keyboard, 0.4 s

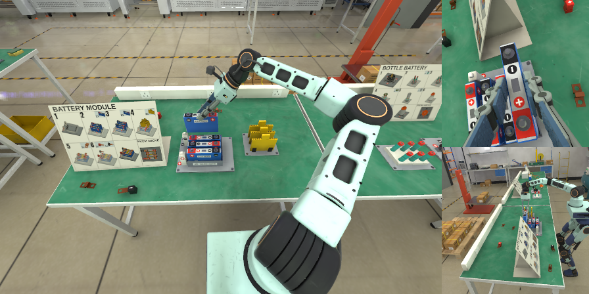R -81 475 560, -63 77 -2, -1 1 100, 26. Base. Camera 1488, 0 78 62, 100 0 0

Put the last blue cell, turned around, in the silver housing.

> f33 s1 q1 x10
